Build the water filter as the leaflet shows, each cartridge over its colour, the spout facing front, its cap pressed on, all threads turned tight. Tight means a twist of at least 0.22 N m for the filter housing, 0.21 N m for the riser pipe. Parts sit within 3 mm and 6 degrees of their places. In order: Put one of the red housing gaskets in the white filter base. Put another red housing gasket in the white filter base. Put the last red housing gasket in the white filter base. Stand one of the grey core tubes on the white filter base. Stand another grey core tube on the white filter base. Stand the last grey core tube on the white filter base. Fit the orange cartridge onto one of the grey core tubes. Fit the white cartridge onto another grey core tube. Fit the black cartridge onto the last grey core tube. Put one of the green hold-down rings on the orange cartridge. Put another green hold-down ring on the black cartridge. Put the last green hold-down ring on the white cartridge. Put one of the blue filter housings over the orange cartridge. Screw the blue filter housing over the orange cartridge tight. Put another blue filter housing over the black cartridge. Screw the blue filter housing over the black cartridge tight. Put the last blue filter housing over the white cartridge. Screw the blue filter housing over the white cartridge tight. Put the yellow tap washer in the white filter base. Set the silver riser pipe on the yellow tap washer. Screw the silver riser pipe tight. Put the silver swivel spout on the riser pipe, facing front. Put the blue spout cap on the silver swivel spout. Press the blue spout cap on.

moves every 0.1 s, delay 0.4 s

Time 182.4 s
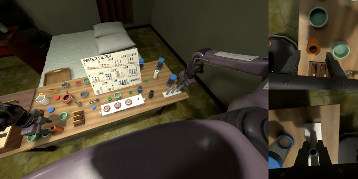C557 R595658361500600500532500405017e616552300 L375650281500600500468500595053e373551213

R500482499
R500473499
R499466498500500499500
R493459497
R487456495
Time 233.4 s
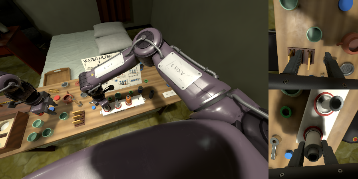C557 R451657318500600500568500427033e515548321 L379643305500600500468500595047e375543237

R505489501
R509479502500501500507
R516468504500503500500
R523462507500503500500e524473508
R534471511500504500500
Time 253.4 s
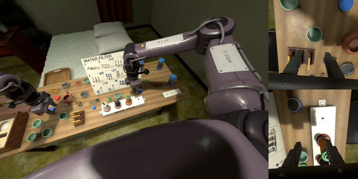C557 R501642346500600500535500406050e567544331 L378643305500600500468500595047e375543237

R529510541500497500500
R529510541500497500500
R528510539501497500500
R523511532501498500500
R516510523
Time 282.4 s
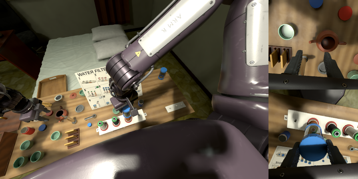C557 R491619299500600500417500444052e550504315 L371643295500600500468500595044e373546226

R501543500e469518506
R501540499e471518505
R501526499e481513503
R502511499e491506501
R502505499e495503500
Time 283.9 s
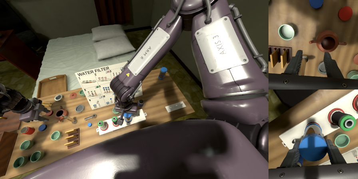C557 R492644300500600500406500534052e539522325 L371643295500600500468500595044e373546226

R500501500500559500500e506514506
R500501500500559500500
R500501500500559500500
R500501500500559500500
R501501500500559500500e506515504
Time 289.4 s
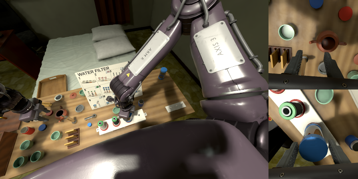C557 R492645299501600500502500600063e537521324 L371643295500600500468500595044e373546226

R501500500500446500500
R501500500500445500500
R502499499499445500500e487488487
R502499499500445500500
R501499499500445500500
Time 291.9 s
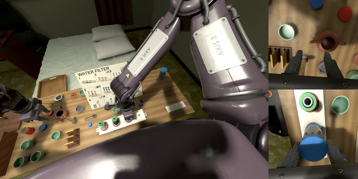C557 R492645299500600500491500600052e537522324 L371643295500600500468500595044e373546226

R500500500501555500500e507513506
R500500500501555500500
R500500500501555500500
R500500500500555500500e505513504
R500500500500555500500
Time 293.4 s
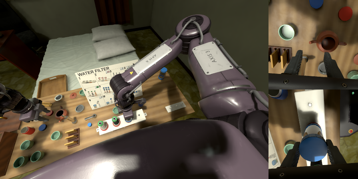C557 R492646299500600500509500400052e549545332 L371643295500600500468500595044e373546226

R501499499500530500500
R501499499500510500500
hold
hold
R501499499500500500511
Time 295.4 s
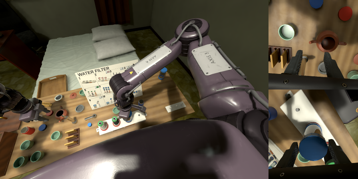C557 R491646299500600500501500400063e549544332 L371643295500600500468500595044e373546227

R501499500500443500500
R501499500500444500500e493486496
R502500499500444500500
R501500499500443500500
R501499499500443501500e493486495
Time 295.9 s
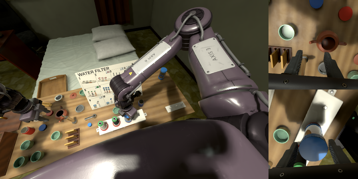C557 R491646299500600500588500453063e546537330 L371644295500600500468500595044e373546227

R501499500500444500500
R501499500500444500500
R501500499499443500500e491486493
R502500499500443500500
R501499499500443501500
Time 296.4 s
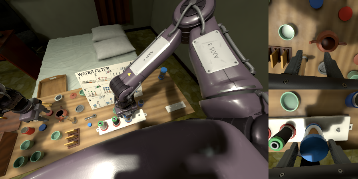C557 R492646299500600500583500556063e541529328 L371643295500600500468500595044e373546227

R501499499500444500500e489486491
R502500499500444500500
R501499499500443500500
R501499500500443500500e489486489
R501500500499444500500
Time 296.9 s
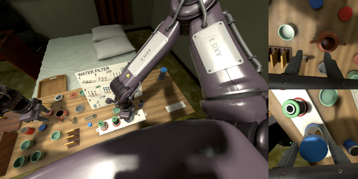C557 R491646299500600500490500600063e536521323 L371643295500600500468500595044e373546227

R501500499499444500500
R501499500500443501500e496496496
R501499499500443501500
R502499499500449500487
R502499499500470500500
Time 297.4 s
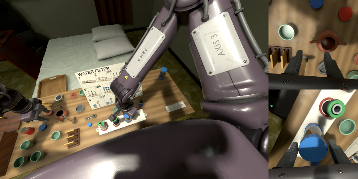C557 R492646300501600500408501539063e530514317 L371643295500600500468500595044e373546227

R501500499500490500500
R501500500
R500500500500506500495
R500500500500526500500
R500500500500546500500
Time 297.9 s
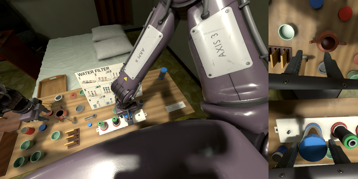C557 R492646299500600500408500460053e528511315 L371643295500600500468500595044e374546227

R500500500500555500500
R500500500500557500500
R501500500500557500500e509514510
R501500500500556500500
R501500500500555500500
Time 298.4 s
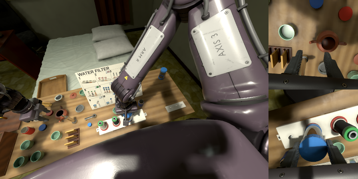C557 R492646299500600500400500506053e532515319 L371643295500600500468500595044e373546227

R501500499500556500500
R501500499500556500500
R501500499500556500500e507514507
R501500499500555500500
R501500499500555500500
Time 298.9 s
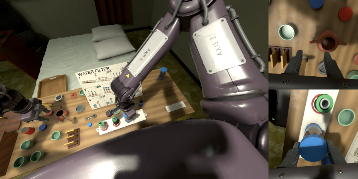C557 R492646300500600500456500590053e538523325 L371643295500600500468500595044e373546227

R501500499500556500500e507515506
R501500499500556500500
R501500499500555500500
R501500499500555500500e506514504
R501500498500556500500
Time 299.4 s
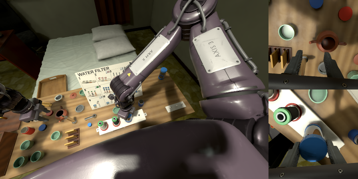C557 R492646299500600500557500582053e543531328 L371643295500600500468500595044e373546226

R500500498500556500500
R500500498500556500500e505513503
R500500498500556500500
R500500498500555500500
R500500499500555500500e504511502
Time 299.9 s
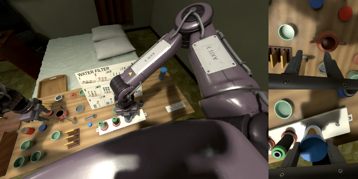C557 R492646299500600500600500490053e547539331 L371643295500600500468500595044e373546226

R500500499500556500500
R500500499500556500500
R500500499500555500500e504511501
R500500499500555501500
R500500499500556501500
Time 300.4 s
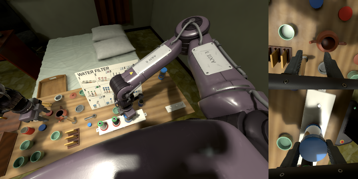C557 R492646299500600500541500409053e549546332 L371643295500600500468500595044e373546226

R500500499500551500500e502509501
R500500499500530500500
hold
hold
R500500500500500500510
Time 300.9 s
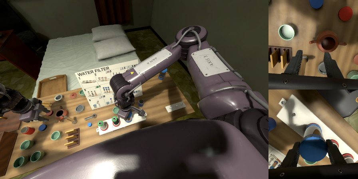C557 R492646299500600500441500419053e552552332 L371643295500600500468500595044e373546226

hold
hold
hold
R501500499
R502499498500488500500
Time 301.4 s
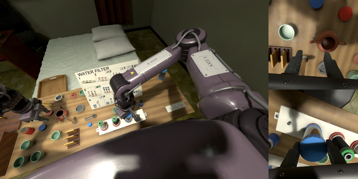C557 R492646299500600500428500431053e552552332 L371643295500600500468500595044e373546227

R502499498500470501500
R501499499500458501500
R501500500501455500500e495489500
R501500499501455500500
R501499499500455500500
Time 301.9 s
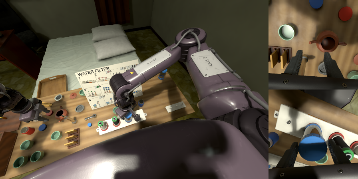C557 R492646299500600500438500422063e552551332 L371643295500600500468500595044e373546226

R502499499500455500500
R502499499500456500487e496489499
R502500499500467500500
R501500499500485500500
hold
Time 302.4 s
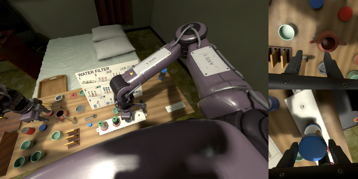C557 R492647299500600500518500402063e550547332 L371644295500600500468500595044e373546227

R501499499
R501499499500512500500
R501499499500530500495
R501499499500541500500
R501499499500543500500e504509501
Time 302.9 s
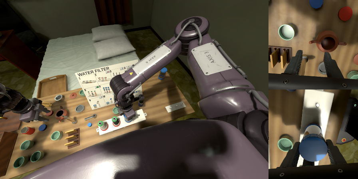C557 R492646299500600500554500416053e549544332 L371644295500600500468500595044e373546226

R501499499500543500500
R501499499500544500500e502508500
R502499498500536500500 Le501495506
R502500498500521501507
R502500498500511501504
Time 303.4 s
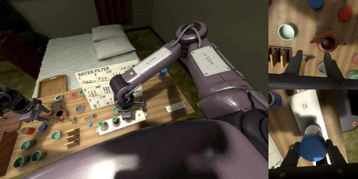C557 R491646299500600500496500400054e550549332 L371643295500600500468500595044e373546226

R502500498500506500500
hold
hold
hold
hold
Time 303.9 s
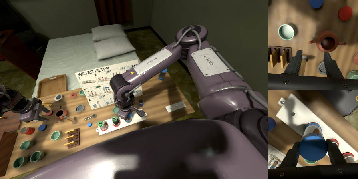C557 R492646299500600500456500410053e551550332 L371643295500600500468500595044e373545226

R501500498500501500513
hold
hold
hold
R502500499500501500500
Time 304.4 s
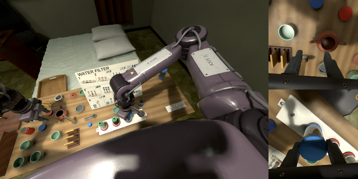C557 R492646299500600500455500411053e551550332 L371643295500600500468500595044e373545226

hold
R501496500
R501483500e499480499
R504472503500496500500e504468498
R514472516500481500500e522471497
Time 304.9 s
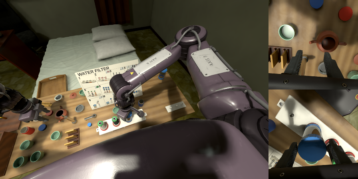C557 R492646299500600500454500411066e551550332 L371643295500600500468500595044e374545227

R525479530500466500506e538475495
R531487539500458500500e542476492
R532492541500455500500e539482490
R532496541500454500500e535489489
R531498541500453500500e531492489
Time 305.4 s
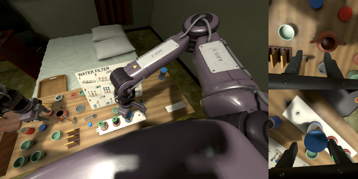C557 R496636305500600500472500404066e561538331 L372644295500600500468500595044e374545227

R532499541501453500500e527493489
R532500541501454500500
R533502542501453500500
R534502543500452500500
R534503543500452500500e507496495
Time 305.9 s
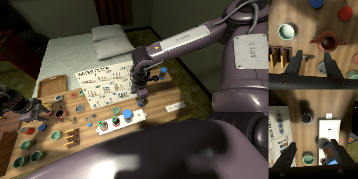C557 R512633327500600499554500416072e580531325 L371643295500600500468500595044e373545227

R533504543501451500500e502494497
R532504542501452500500
R532504541501453500500e498503502
R532506541501454500500e501514504
R532507540501454500500e500519506
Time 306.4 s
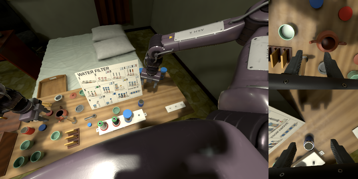C557 R529635351500600499599500490072e587529320 L371643295500600500468500595044e373545227

R532508540500454500500e494517508
R531508540500454500500e486515511
R531508540501454500500e483516512
R531508540501454500500e478517513
R528507537501457500500e473521514
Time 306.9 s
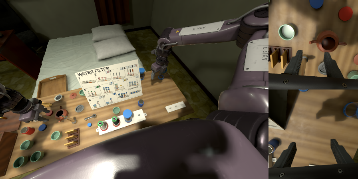C557 R546638374500600500571500570072e588535322 L371643295500600500468500595044e373545226

R524506531501464500500e474526512
R517504520501476500500e478522508
R508501508501489500500
hold
hold
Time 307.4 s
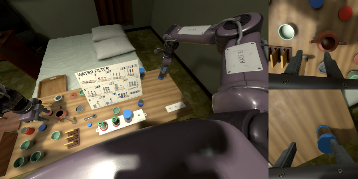C557 R562643396500600499497501600072e577544328 L371643295500600500468500595044e373545226

hold
R500500499
R500501499
R502507500
R503514501500499500500
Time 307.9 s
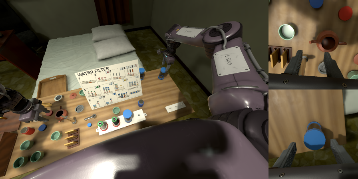C557 R565644400500600500481500598072e575547329 L371643295500600500468500595044e373545226

R502520500
R501522499
R501518498
R501511498
hold
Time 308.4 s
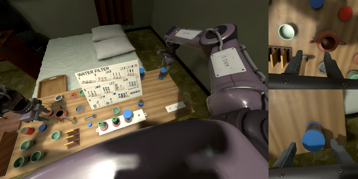C557 R566648401500600500480500598072e573551330 L371643295500600500468500595044e373545226

R500500498
R500499498500500500478
hold
hold
hold
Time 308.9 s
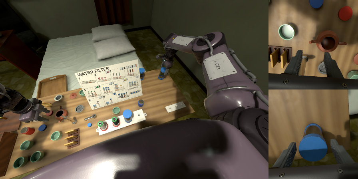C557 R566655401500600500480500598072e571555330 L371643295500600500468500595044e373545226

hold
hold
hold
R501499498500500500495
hold
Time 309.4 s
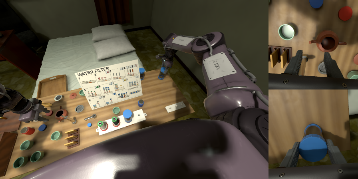C557 R566655401500600500480500598053e571555330 L371643295500600500468500595044e373545226

hold
hold
hold
R501499497
hold
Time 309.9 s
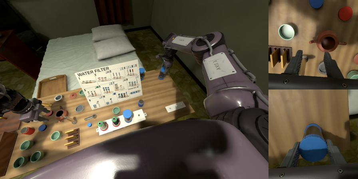C557 R566655401500600500480500598053e571555330 L371643295500600500468500595044e373545226

hold
R500499497
hold
hold
R501489498
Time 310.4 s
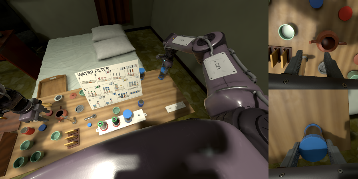C557 R566655401500600500480500598053e571555330 L371643295500600500468500595044e373545226

R501477498
R501467498
R498463495
R486469482500499500500
R474478467500496499500
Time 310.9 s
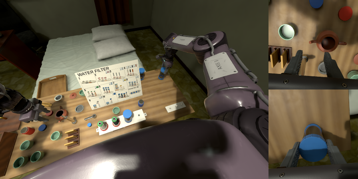C557 R566652401500600500480500598053e573551329 L371643295500600500468500595044e373545226

R467483460500490500500
R465485459499484500500
R465487459499482500500
R465487460499482500500
R466486459499483500500
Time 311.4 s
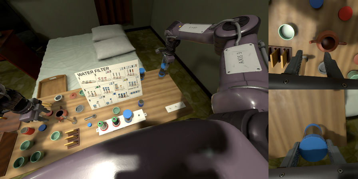C557 R558637391501600501475499597053e585539324 L371643295500600500468500595044e373545226

R466486459499483501500
R466486459500482501500
R466487459500482500500
R465486460499482500500
R466487460499482500500
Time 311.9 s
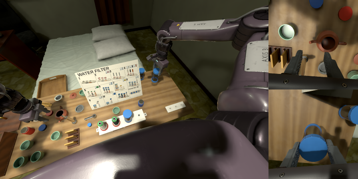C557 R541630372501600500448500585053e589534321 L371643295500600500468500595044e373545226

R466487460500481500500e482488504
R466486460500481501500e479486504
R466486460499481501500
R467486459499481500500
R467487460500480500500
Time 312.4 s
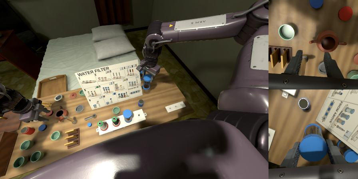C557 R520622348501600500420500560053e584527322 L371643295500600500468500595044e373545227

R466487460500480500500
R466488460499481500500
R466490459499481500500
R466495459500478501500e459491498
R466499459500473501500e456492496
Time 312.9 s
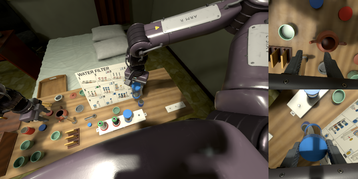C557 R501615326500600500403500526053e569521324 L371643295500600500468500595044e373545227

R466503460499467501500e454495494
R468508462499464500500
R477515471500471500500
R485518481500480501500
R494512491500490501500
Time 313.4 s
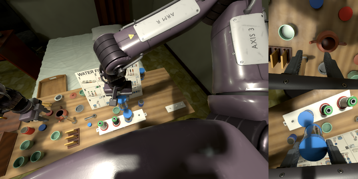C557 R481612303500600500402501481053e545516323 L371643295500600500468500595044e373545227

R500504497
hold
hold
hold
hold
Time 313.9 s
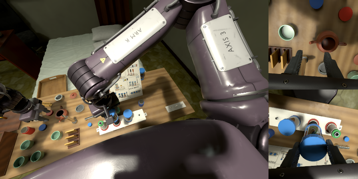C557 R472619292500600500417500444052e533518321 L372643295500600500468500595044e374545227

R501499501
hold
hold
hold
hold
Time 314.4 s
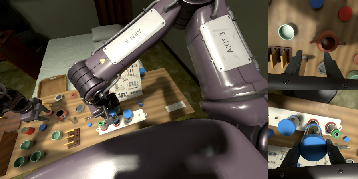C557 R472619292500600500417500444052e533518321 L372643295500600500468500595044e374545227

R501504499
R501511500
R501525500
R501538499
R502544499
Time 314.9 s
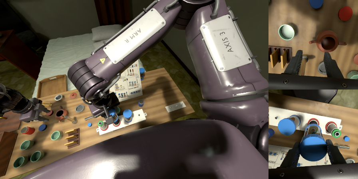C557 R472619293500600500417500445052e533518321 L372643295500600500468500595044e374545227

R501541499
R502527499e489513500
R502513499e494504499
R501506499e496502499
R501504499500504500500e498503500
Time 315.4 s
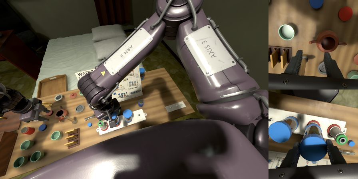C557 R472638293501600500417501444052e526529323 L372643295500600500468500595044e374545227

R501503499500524500500e502509504
R501503499500546500500
R501503500500556500500
R501503500500558500500
R501503500500558500500
